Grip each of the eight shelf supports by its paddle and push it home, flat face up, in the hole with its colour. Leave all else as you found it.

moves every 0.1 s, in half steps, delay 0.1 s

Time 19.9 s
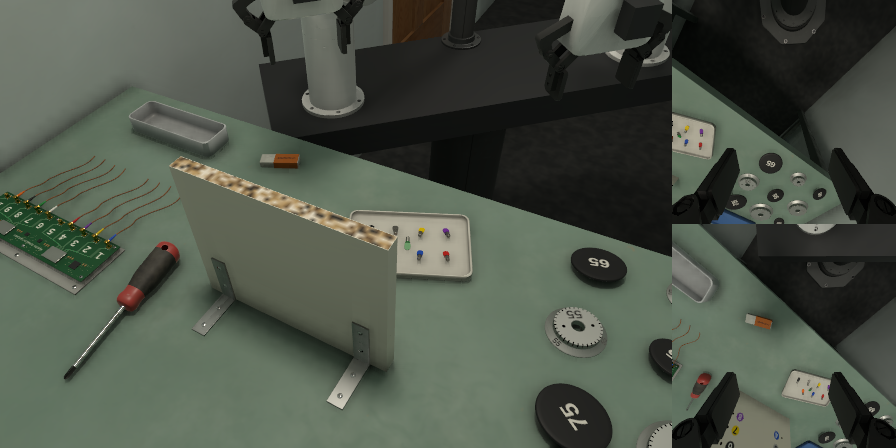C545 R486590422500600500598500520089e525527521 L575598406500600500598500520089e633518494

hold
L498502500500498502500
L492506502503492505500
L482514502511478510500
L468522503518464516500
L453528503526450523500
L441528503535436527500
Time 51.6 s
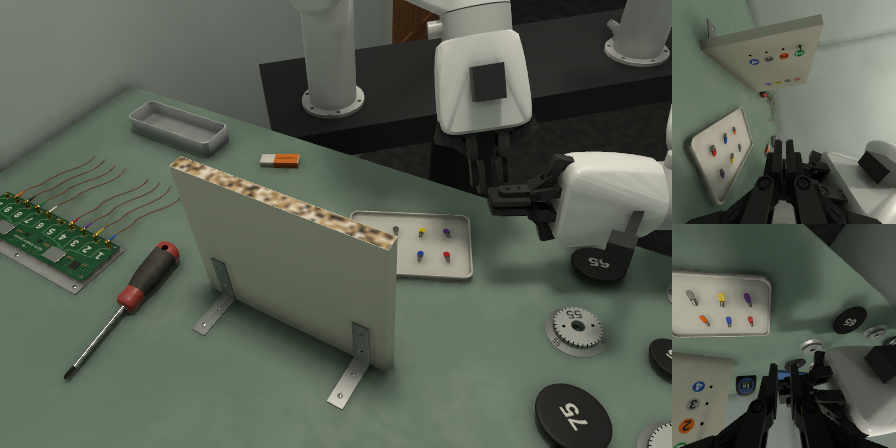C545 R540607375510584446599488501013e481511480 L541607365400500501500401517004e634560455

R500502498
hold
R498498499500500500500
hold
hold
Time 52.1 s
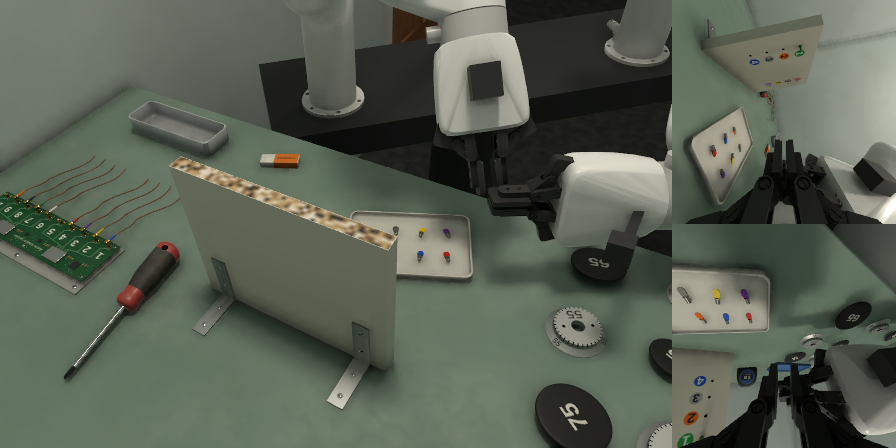C545 R540608375510579440599488501013e483511481 L541607365400500501500402517004e634560455

R500502500500500500487
hold
hold
hold
L500500500500500500510
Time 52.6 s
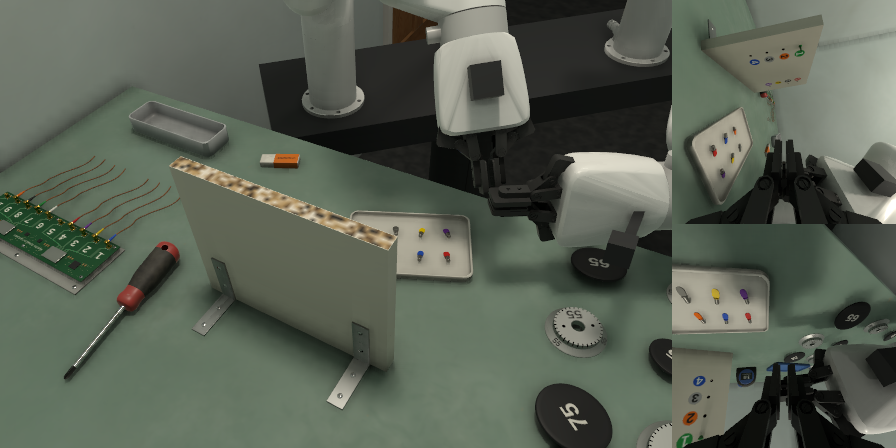C545 R540608375510579440599488501007e483511481 L541607365400500501500402517004e634560455

L500500500500500500504
R492500502
R481500507 L500500500
R465498508502504500500
R452496507504508499500e461504517
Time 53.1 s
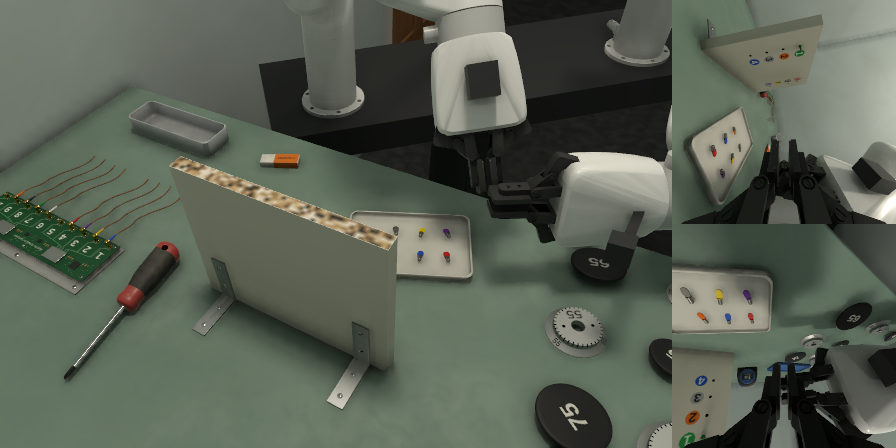C545 R538608375510579440599488501007e482511481 L541607365400500501500402517010e634560455

R433492505505514503500
R411490506507520504500
R397486508509524504500e429518537
R389490509511526504500e436520542
R391488509509526504500e448520541
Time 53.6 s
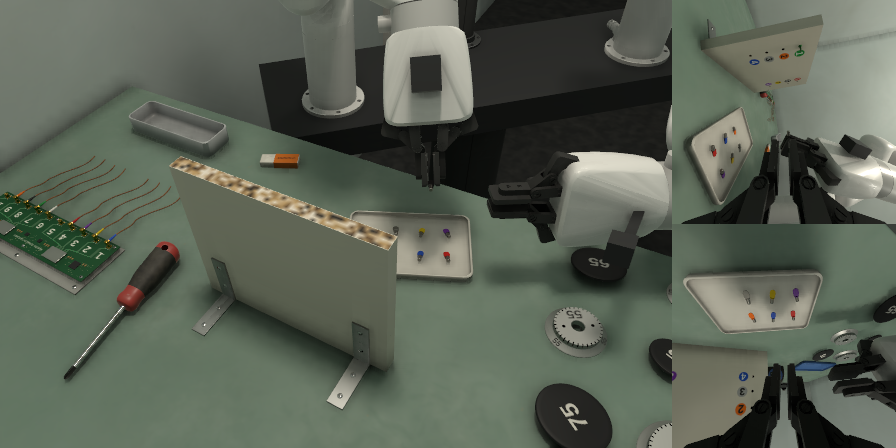C545 R520606377501582443599490488007e467514488 L541607365400500501500402517010e634560455

R390490505509526504500e459518536
R389490501511526504500e470516532
R391492499511526504500e481512525
R394492494509524504500e490506517
R401494490509522504500e499502506
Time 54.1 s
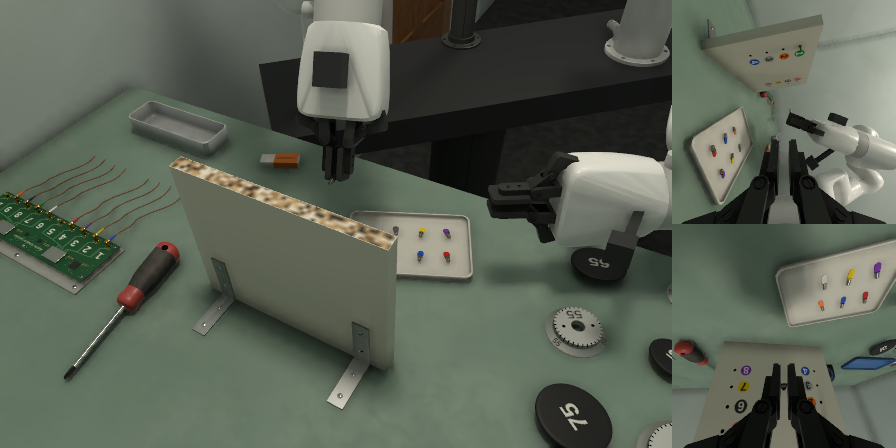C545 R493604379488587451594494466007e457518497 L541607365400500501500401517010e634560455

R413492481507520504500
R431494479507518504500
R451496476505514503500
R473498480502508501500
R484500483
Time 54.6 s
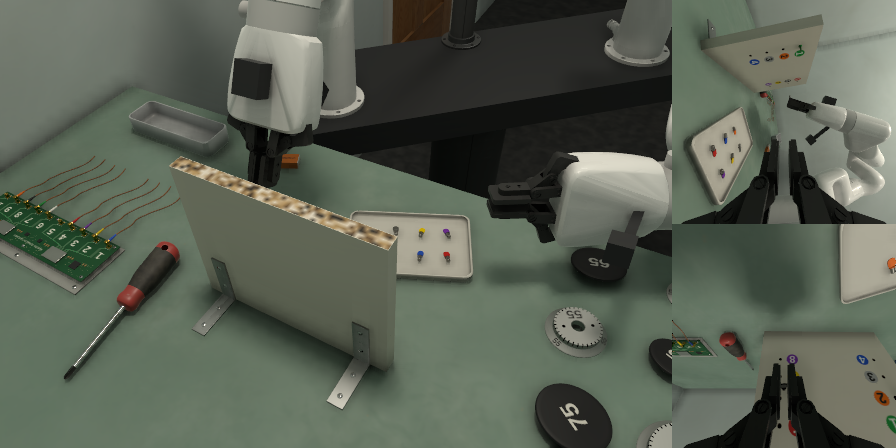C545 R473602375478589460587499451007e458517495 L541607365400500501500401517010e634560455

R493500489500502500500
R496498493
hold
hold
hold
